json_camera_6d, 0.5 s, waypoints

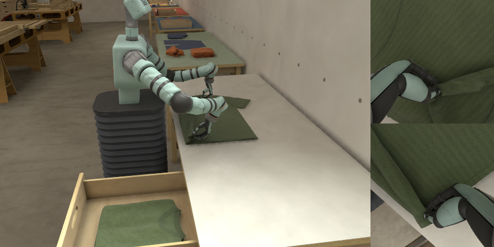R 48 55 1570, -90 43 9, 43 79 45, 0, tips 14 36 103, 17 49 105, 4 48 104. L 112 -170 2029, -71 66 24, -69 -60 -39, 0, tips 14 -38 103, 19 -49 105, 2 -42 103. Base. Camera 1594, -2 -90 -44
{"right": {"position": [0.048, 0.055, 1.570], "rotation": [-0.123, -0.439, 0.890, 0.426, 0.787, 0.447], "gripper": 0.000, "thumb": [0.014, 0.036, 0.103], "index": [0.017, 0.049, 0.105], "middle": [0.004, 0.048, 0.104]}, "left": {"position": [0.112, -0.170, 2.029], "rotation": [0.118, 0.446, -0.887, -0.694, -0.602, -0.395], "gripper": 0.000, "thumb": [0.014, -0.038, 0.103], "index": [0.019, -0.049, 0.105], "middle": [0.002, -0.042, 0.103]}, "base": [0.000, 0.000, 0.000]}

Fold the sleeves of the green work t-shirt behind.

{"right": {"position": [0.053, 0.053, 1.570], "rotation": [-0.130, -0.439, 0.889, 0.283, 0.843, 0.458], "gripper": 0.000, "thumb": [0.018, 0.067, 0.083], "index": [0.016, 0.027, 0.093], "middle": [0.004, 0.038, 0.099]}, "left": {"position": [0.119, -0.173, 2.029], "rotation": [0.121, 0.442, -0.889, -0.521, -0.734, -0.436], "gripper": 0.000, "thumb": [0.018, -0.068, 0.083], "index": [0.016, -0.023, 0.092], "middle": [0.004, -0.034, 0.098]}, "base": [0.000, 0.000, 0.000]}
